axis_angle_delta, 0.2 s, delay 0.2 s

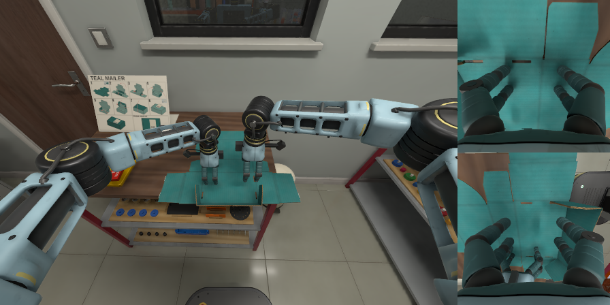R 486 -72 853, 6 0 -100, -100 1 -6, 69, tips 19 -43 131, 19 43 131, -19 43 131, -19 -43 131. L 528 68 765, 0 0 -100, 100 0 0, 70, tips 19 43 130, 19 -43 129, -19 -43 129, -19 43 130. Base. Head 0 46. Camera 131 0 1293, 70 0 -72, 0 -100 0

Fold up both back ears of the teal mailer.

right position: 2.7 -0.9 -0.1; rotation: 0.43 0.42 -0.80 15.4; gripper: 7.0; thumb: 0.0 0.0 0.0; index: 0.0 0.1 -0.1; middle: 0.0 -0.1 0.0; ring: 0.0 0.0 0.0
left position: 0.7 0.4 1.4; rotation: -0.38 0.40 0.83 15.7; gripper: 6.9; thumb: 0.0 0.1 0.0; index: 0.0 0.2 0.0; middle: 0.0 0.1 0.0; ring: 0.0 0.1 0.0
base: 0.0 0.0 0.0
